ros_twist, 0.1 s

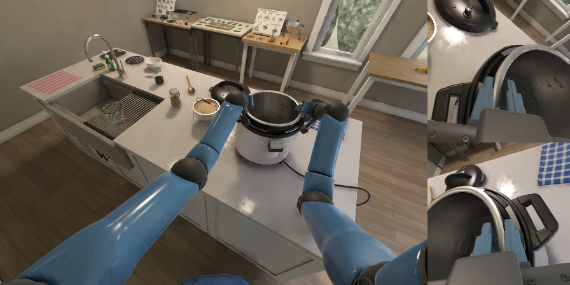R 756 -427 1204, 82 3 -57, -20 -91 -35, 18. L 812 -184 1204, 74 -36 -57, -20 -93 31, 18. Base. Head -2 48. Camera 115 -6 1715, 66 -3 -75, -4 -100 0

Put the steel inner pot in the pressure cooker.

right_twist: {linear: {x: -0.002, y: 0.000, z: 0.003}, angular: {x: 0.00, y: 0.00, z: 0.00}}
right_gripper: {position: 0.033}
left_twist: {linear: {x: -0.002, y: 0.000, z: 0.004}, angular: {x: 0.00, y: 0.00, z: 0.00}}
left_gripper: {position: 0.033}
cmd_vel: {linear: {x: 0.000, y: 0.000}, angular: {z: 0.00}}
head: {pan: 0.00, tilt: 0.00}
